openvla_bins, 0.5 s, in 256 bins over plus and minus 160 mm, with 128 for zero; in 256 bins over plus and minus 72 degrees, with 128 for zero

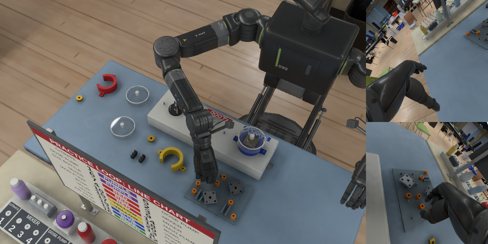R 91 191 1288, -1 59 81, 23 79 -57, 13, tips 15 27 124, 15 67 125, 6 43 74, -10 40 66, -21 39 60. L 515 199 1116, 0 58 81, 53 -69 50, 96, tips 15 12 123, 21 -106 124, 4 -106 125, -13 -107 122, -28 -104 102. Base. Camera 1200, 0 -59 -81

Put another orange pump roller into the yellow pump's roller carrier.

129 136 138 128 128 128 37 128 128 128 128 128 128 128 128 128 128 128 128 128 128 128 128 128 128 128 128 128 255 128 128 128 128 128 128 128 128 128 128 128 128 128 128 128 128 128 128
